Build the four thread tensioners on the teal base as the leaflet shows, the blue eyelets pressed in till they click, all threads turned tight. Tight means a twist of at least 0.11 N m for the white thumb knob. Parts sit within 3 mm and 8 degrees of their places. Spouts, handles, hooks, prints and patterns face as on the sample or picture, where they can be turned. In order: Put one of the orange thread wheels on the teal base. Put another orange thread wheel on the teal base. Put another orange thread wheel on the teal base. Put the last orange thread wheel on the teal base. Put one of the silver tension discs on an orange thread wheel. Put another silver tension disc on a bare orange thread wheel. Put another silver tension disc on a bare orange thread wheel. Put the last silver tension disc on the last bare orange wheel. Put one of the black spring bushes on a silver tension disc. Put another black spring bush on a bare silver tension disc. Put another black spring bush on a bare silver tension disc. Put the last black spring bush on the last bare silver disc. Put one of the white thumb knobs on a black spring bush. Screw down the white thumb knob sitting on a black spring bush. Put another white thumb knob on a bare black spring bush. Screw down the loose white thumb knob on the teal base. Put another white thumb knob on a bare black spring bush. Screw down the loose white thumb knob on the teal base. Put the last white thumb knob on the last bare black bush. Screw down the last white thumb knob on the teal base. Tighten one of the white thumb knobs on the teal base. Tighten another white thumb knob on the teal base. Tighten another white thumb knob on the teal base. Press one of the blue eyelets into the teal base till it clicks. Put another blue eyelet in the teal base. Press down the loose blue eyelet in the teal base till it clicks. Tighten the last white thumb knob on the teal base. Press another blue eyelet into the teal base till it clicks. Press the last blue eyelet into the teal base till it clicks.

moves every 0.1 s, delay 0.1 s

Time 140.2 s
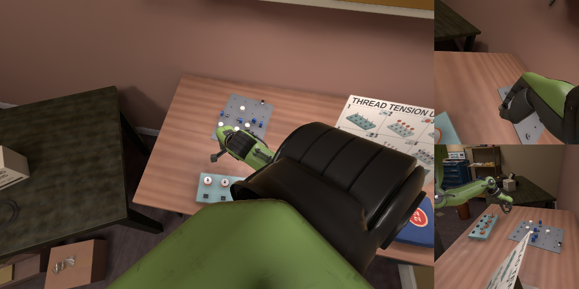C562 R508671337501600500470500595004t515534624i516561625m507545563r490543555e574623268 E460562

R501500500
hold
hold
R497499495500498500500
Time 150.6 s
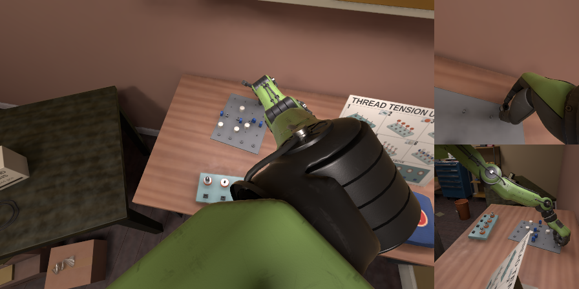C562 R559691410497600502562500578007t515532625i515563625m507544574r490540566e547607325 E460562

Rt500505500i500495500
Rt500501499i500498499
Rt501505498i501495498m500500499r500500499
Rt501510497i502491497m500500497r500500497
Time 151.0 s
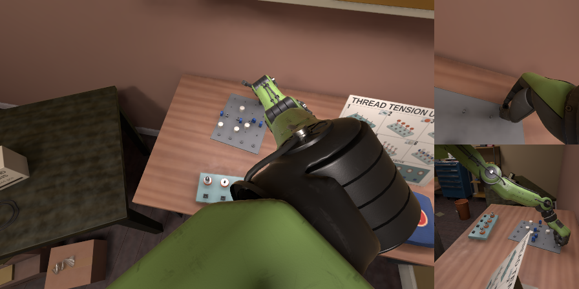C562 R559691410497600502562500578005t515533624i515561625m507544574r490540566e547607325 E460562

Rt501512497i502489497
Rm500500497r500500497
Rm500500497r500500497
Rm500500497
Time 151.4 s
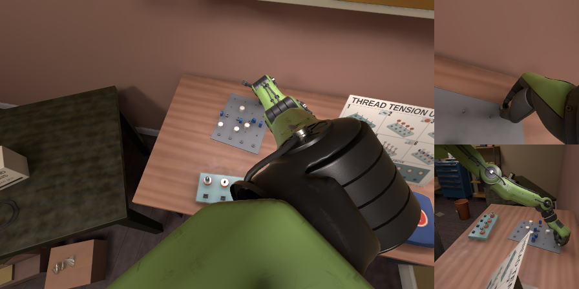C562 R559691410497600502562500578003t515534624i516561625m507544571r490540562e547607325 E460562

R500499500m500500497r500501497
R500495500500502500500
R500489499500505500500m500500497r500501497
R498481496500511500500
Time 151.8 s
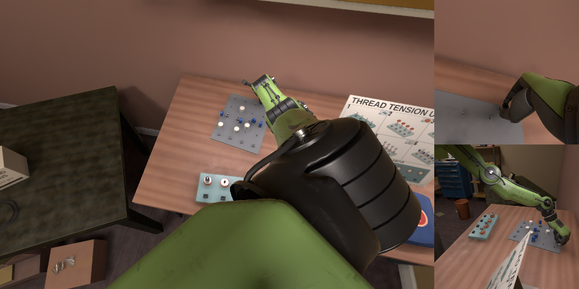C562 R559689410497600502564500577003t515534624i516561625m507544567r490541559e547607324 E460562

R495474490500515500500m500500497r500501498
R487478475498513499500
R480485460497508498500
R477491452497501497500m500501498r500501499
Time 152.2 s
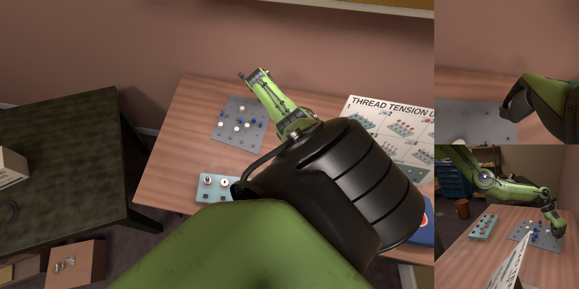C562 R554680400500600501578499563003t515534624i516561625m507544564r490542557e557612315 E460562

R476494452497495498500
R477496456497489498500
R479497460497484498500
R481498466497481498500
